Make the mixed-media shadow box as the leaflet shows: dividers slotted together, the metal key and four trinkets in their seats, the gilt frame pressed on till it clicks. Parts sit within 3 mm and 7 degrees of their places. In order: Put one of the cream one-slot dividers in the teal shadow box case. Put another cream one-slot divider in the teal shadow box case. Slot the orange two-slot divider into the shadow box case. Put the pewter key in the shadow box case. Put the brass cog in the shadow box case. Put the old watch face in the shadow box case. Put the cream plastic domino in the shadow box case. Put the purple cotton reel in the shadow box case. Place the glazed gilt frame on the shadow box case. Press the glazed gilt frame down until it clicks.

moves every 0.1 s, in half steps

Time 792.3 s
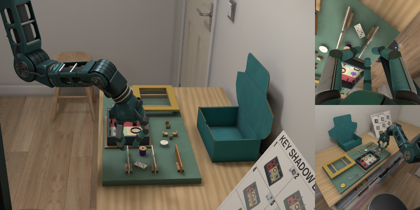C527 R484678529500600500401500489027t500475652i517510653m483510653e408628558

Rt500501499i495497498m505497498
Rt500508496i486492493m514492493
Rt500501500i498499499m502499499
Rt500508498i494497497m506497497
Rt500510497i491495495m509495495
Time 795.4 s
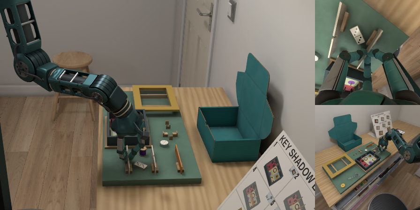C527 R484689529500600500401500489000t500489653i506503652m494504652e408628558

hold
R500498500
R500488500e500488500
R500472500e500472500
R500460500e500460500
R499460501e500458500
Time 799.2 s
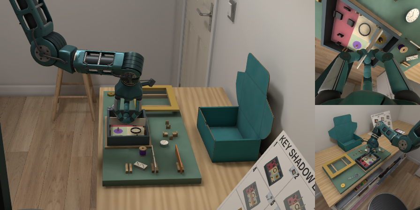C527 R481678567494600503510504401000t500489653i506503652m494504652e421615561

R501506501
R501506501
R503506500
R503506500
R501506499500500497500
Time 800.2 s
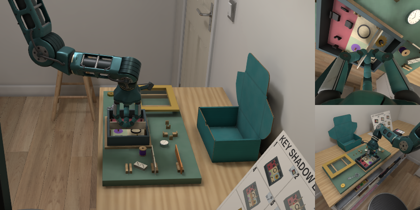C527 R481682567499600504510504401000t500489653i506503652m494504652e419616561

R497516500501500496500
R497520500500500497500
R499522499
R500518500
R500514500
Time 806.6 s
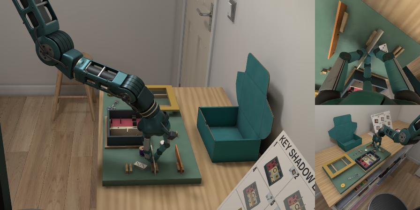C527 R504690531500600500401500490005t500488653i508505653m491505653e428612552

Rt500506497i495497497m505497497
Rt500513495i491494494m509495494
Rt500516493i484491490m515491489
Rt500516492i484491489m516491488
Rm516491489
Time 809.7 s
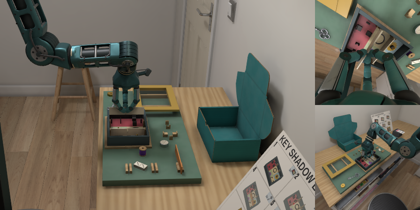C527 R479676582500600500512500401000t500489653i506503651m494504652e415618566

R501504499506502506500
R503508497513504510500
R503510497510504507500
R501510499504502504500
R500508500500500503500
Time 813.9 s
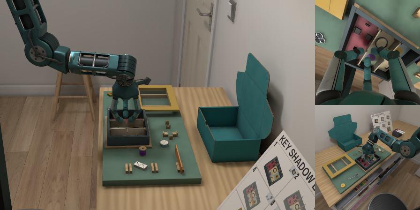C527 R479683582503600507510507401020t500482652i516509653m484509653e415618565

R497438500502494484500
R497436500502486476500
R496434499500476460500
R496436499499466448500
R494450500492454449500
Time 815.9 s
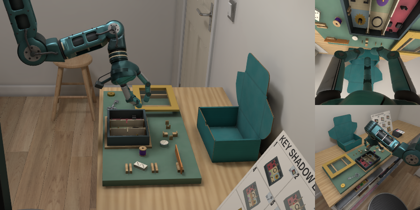C527 R494662569545589502519489597020t500482652i516509653m484509653e406620570

R589500419458418549500
R590506418472422560500
R592506416484430552500
R587504418494440534500
R576502426498452518500
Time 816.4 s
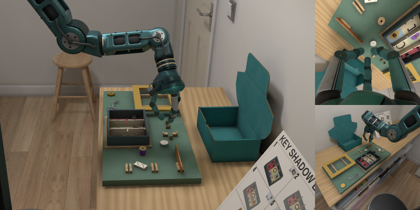C527 R517663547503600499455502589020t500482652i516509653m484509653e439607566

R560500439501464510500
R542498457503476503500
R526498475501486499500
R513500490
hold
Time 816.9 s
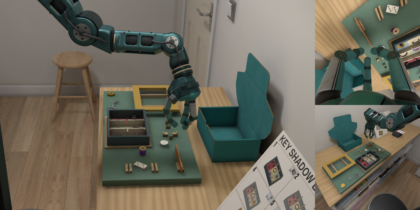C527 R525663539500600500441500581020t500482652i516509653m484509653e450598560

R501500499
R499500499500500500500
hold
R500502500
R501510501e500508500
R501526501e500526500
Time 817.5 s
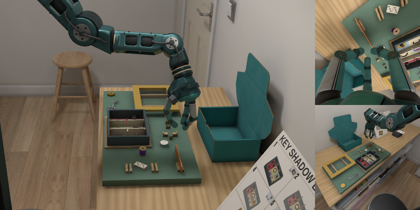C527 R525664539500600500441500581020t500482652i516509653m484509653e450598560

R500540500e499540499
R500548500e500544500
R500550500e500542500
R500544500e500542500
R500530500e499542499
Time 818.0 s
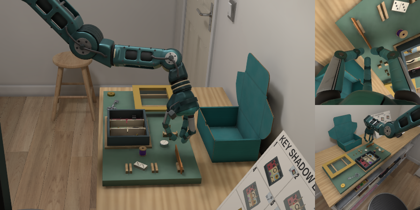C527 R525677539500600500441500581020t500482652i516509653m484509653e450610560

R500512500
hold
hold
hold
hold
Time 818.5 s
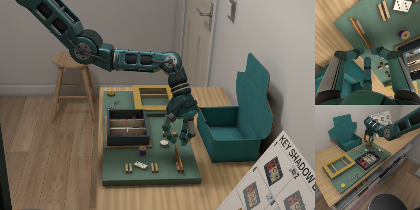C527 R525678539500600500441500581020t500482652i516509653m484509653e450612560

R500518500
R500534500
R500538500501500499500
R499534499
R499528499
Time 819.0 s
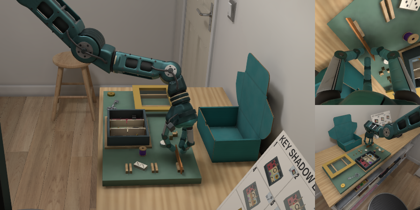C527 R525686539500600500441500581020t500482652i516509653m484509653e451611560

R500522500
R501516501
R500512500
hold
hold
hold
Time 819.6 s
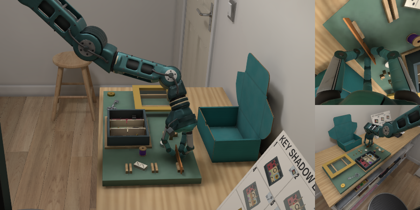C527 R525690539500600500441500581020t500482652i516509653m484509653e453609560

hold
Rt500505500i496497500m505497500
hold
Rt500505500i495497500m505497500
Rt500505500i495497500m505497500
Rt500505500i495497500m505497500
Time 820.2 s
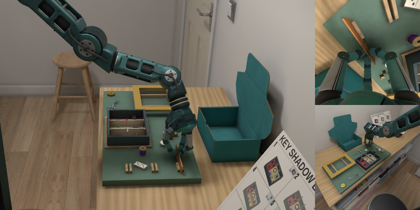C527 R525690539500600500441500581008t500488653i511506653m489506653e453609560

Rt500505500i495497500m506497500
Rt500500499i499500499m506497499
Rt500505497i492495495m507496495
Rt500509494i485491490m512493491
Rt500513493i481489488m516491488
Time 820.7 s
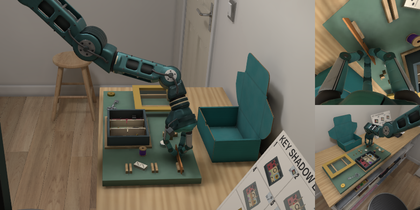C527 R525690539500600500441500581002t500492651i510506653m493504652e453609560

hold
hold
R500494500t500510495
R500482500e500482500
R500468500e503460500
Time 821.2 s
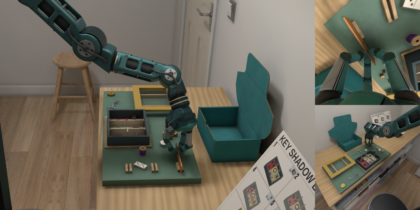C527 R525688539500600500441500581000t500493651i509505653m494504652e453609560

R500458500e503452500
R499460501e500460500
R499472501e500472500
Re500488500
hold
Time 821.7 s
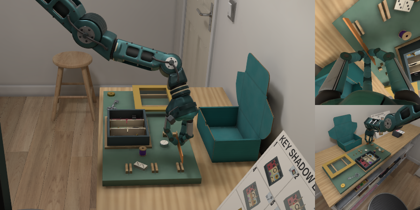C527 R525680539500600500441500581000t500493651i509505653m494504652e453599560

hold
hold
hold
R500490500
R500478500
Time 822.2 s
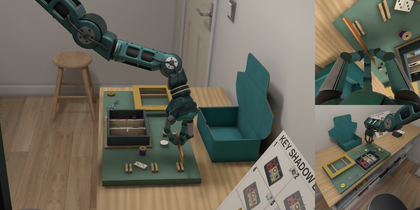C527 R525679539500600500441500581000t500493651i509505653m494504652e453600560

R493472507
R480474517
R457484536
R434496556
R416500574
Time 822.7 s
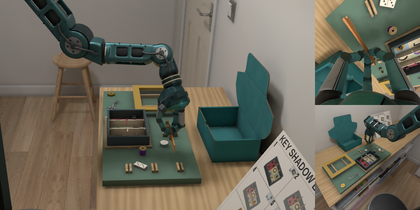C527 R517674546501600500441500581000t500493651i509505653m494504652e440611564

R404500582
R400502586500500503500
R403502584
R410504577
R419506568
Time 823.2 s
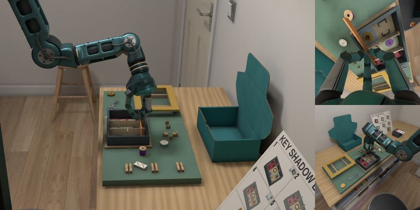C527 R490674568500600500441501580000t500493651i509505653m494504652e415622571

R444510549
R467514529
R487512513
R497506503
hold
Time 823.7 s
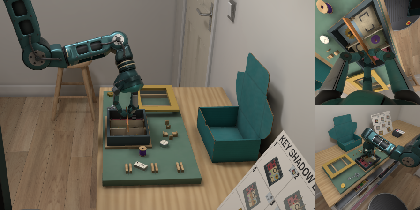C527 R482676576500600500441500581000t500493651i509505653m494504652e408624571

hold
hold
R501504501497500506500
R504510504496500510500
R504510504496500507500
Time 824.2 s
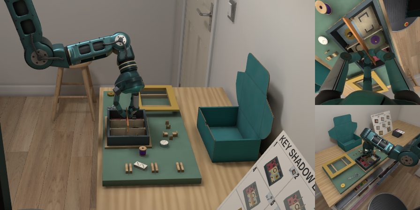C527 R482677576496600498441499581000t500493651i509505653m494504652e411623572

R501512501
R500510500
R497510500
R497510500
R500510500
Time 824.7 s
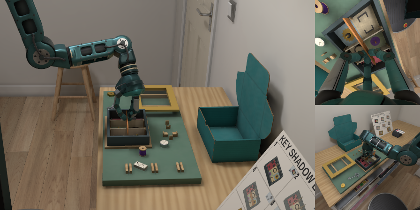C527 R482680576495600497441499581000t500493651i509505653m494504652e411623572

R501508499
R501510499
R500512500
R500514500
R500518500
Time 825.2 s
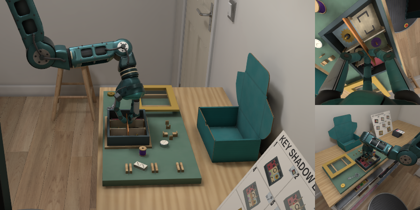C527 R482683576495600497441499581000t500493651i509505653m494504652e411623572

R500520500
R500518500
R500516500
R499512499
R499508499
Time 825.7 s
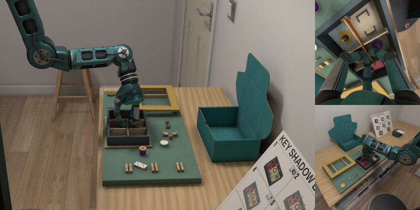C527 R482688576495600497441499581000t500493651i509505653m494504652e412623573

hold
R500502500
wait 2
Rt500509495i484491490m513493491
Rt500502498i492495495m505497496
Rt500495501i501500499m496502500
Rt500492502i504502500m493504501
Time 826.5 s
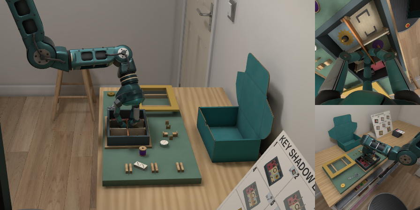C527 R482688576495600497441499581002t500491651i510506653m494504651e412623572

Rt500492502i504502500m492505501
Rt500494501i503502500m491505502
Rt500498500i501501500m491505502
Rt500499500m491505503
Rm490506503
Rm489506504
Rt500498501m488507504
hold
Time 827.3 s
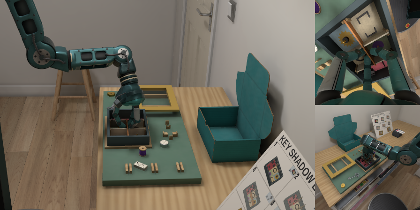C527 R482688575495600497441499581011t500485652i514508653m490506650e412623572

Rm488507505
Rm487507505
R500502506m487508505
R500494506m486508505
R500484506t500497501
R500470506t500499500
R500460506500498500500t500501500
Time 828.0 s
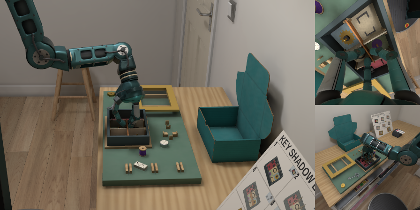C527 R482685576495600497441499581021t500483653i514508653m479512655e411623572

R497462517500492500500m501499500
R490472535500486500500m506497498
R482486565500474500500m509495497
R475496592501462499500
R468500610503454497500m505497499
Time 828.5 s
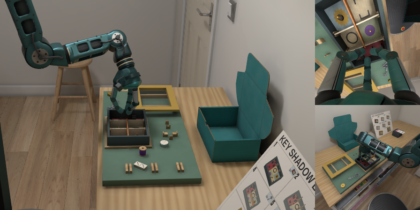C527 R478678589496600497426500568016t500485653i514508653m484509653e408624574

R466500620503450497500m502499499
R466500623504450499500
R465500621504450499500
R467500613504452499500
R472500603504458501500
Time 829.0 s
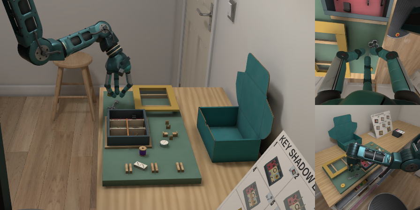C527 R468678621500600498404501527015t500485653i514508653m486508652e405623580

R479502579504468501500
R488500551503480500500
R493500524503490500500
hold
hold
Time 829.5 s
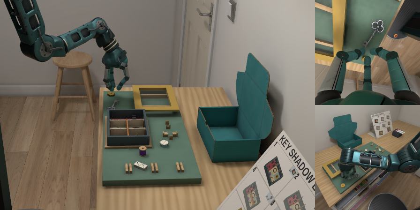C527 R465679634500600499400500510015t500485653i514508653m486508652e406622584

hold
hold
R501520499t500498500i501501500m499501500
R501540499t500493500i506503500m494503500
R500544497
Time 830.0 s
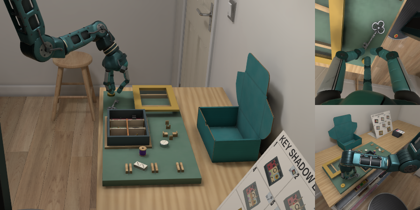C527 R465683633500600499400500510018t500482653i515509652m485509652e406622584

R500540500
R500534500
R500526500
R500520500
R500514500
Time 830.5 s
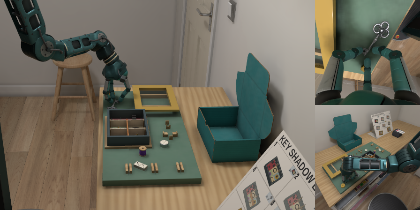C527 R465691633500600500400500510028t500478653i519511653m481511652e407622585

hold
hold
hold
Rt500506500i495497500m504498500
hold
Rt500506500m504498500
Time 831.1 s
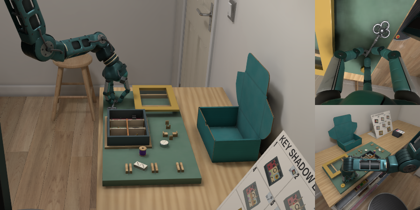C527 R465692633500600500400500510021t500482653i516509653m483510652e407622585

Rt500506500i495497500m504498500
Rt500506500i495497500m504498500
Rt500501500i495497500m504497500
Rt500499499i494497499m500500499
Ri494496499
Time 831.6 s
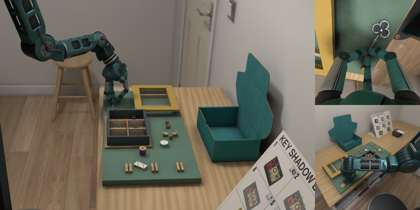C527 R465692633500600500400500510011t500486653i511506653m487508653e407622585

Ri494497499m498501500
Ri495497499
Rt500502499i497498498m502499499
Rt500505498i493496496m507496497
Rt500509496i490494493m511494495
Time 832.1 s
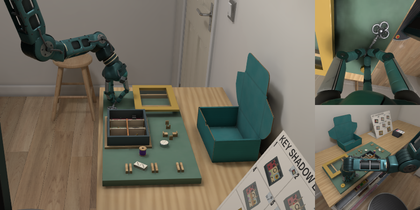C527 R465692633500600500400500510009t500485652i508504653m487507651e407622585

Ri489494493m509495495
hold
hold
R500496500
R500486500
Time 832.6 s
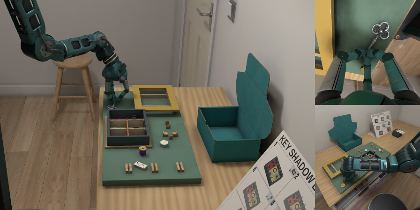C527 R465692633500600500400500510005t500484653i506503652m492505649e406622585

R501470501
R500460500
R500454500
R499456499501500499500
R500464497503506497500
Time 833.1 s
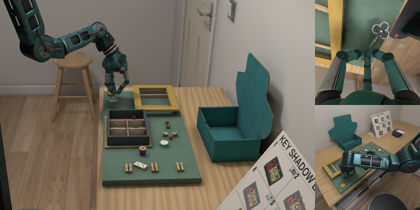C527 R465681633501600500401500510004t500484653i506503651m492505649e405623584

R500476494503514497500
R502486493504522496500
R502492487507532493500
R500494483510542490500
R502490482514552489500
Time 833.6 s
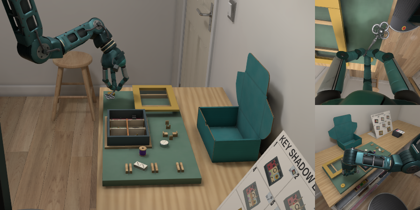C527 R465677631507600506406505535004t500484653i506503651m492505649e404623582

R500488477519562487500
R500486475523572486500
R502482470531580486500
R502480467537588486500
R502482465543592489500
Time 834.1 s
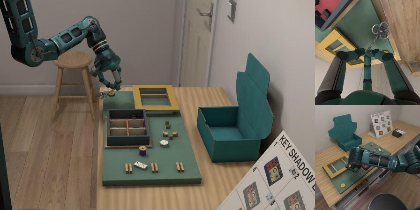C527 R466673624529594519452497588004t500484653i506503651m492505649e400625577

R502486465547592494500
R503494466547592499500
R506504466547592508500
R506510466547588513500
R505514465548586515500
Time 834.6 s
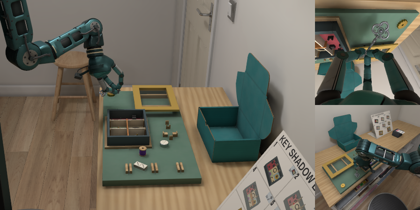C527 R468672614547585525534457584004t500484653i506503651m492505649e397625572

R505520465546586519500
R505524465544584525500
R505518465542584529500
R506508466541586533500
R507506468539586534500
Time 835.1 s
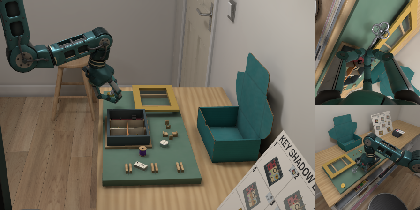C527 R469676605546587521587452510004t500484653i506503651m492505649e398625569

R506506466536586534500
R506506466535586533500
R505504468534584534500
R505500470526580536500
R506498472518576538500
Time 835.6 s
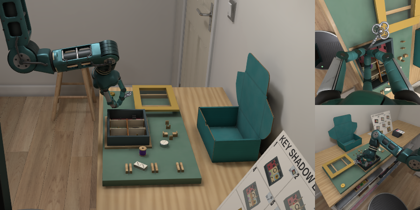C527 R470678596530594517572489431004t500484653i506503651m492505649e400625567

R506500475514568537500
R505502479509560533500
R506500483502552534500
R504500484497544540500
R503500489495534532500
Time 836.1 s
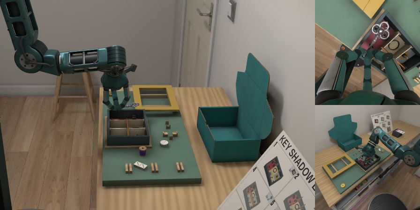C527 R471678590504599512525511404004t500484653i506503651m492505649e407624566

R502504493495524521500
R501512496497514511500
R500518497497506506500
R499520499
R500516500500500500500
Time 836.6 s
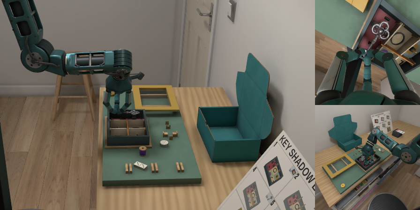C527 R471682589494599509511510401004t500484653i506503651m492505649e411623566

R500510500
hold
hold
R500500500
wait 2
R503504500500502503500i492495495m503498499
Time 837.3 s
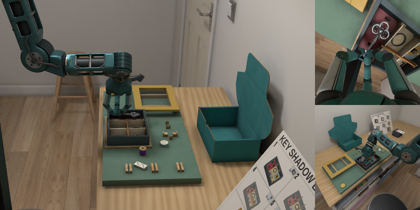C527 R471683589494599509511510401004t500484653i506503651m492505649e411623566

R504508499501502504500t500508496i493496495m502499499
R504510499t500508497i494497497m501499500
R501510499t500507497i495497497
R500510500m500500501
R500508500t500506497
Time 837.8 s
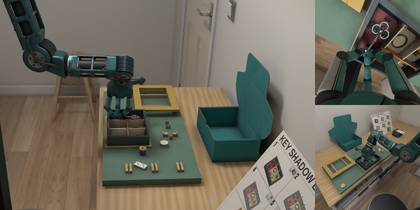C527 R471686589492599510510511401005t500484653i506503651m492505650e412623566

R500504500i496498497
R500502500m500500499
R500502500i496498498
R500502500
hold
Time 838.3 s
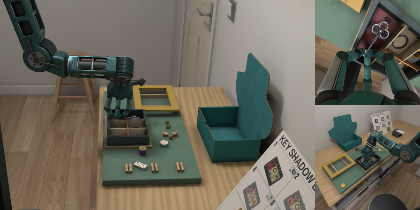C527 R472686589492599510510511401005t500485653i506503651m491505649e413623566

hold
Rt500505498i497498498m499500501
Rt500503499i501501500m498501502
Rt500500499i506503501m496502503
Ri507504501m495503503
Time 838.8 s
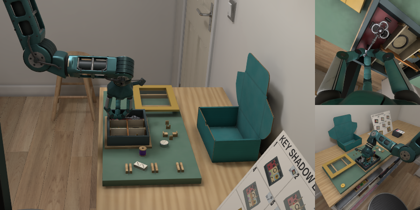C527 R472686589492599510510511401007t500485653i507504652m491505650e413623566

Ri508504501
Rt500499500m495503502
R499500499m494503502
Ri503502501m494504502
R497498500m494503502
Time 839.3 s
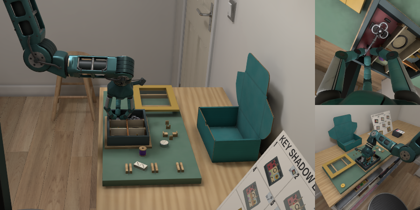C527 R472686589492599510510511401014t500484652i515508652m488507652e413623566

R497494500i499500500m494503502
R500490500m495503502
R500488500
R500490500
R500494500m502499499
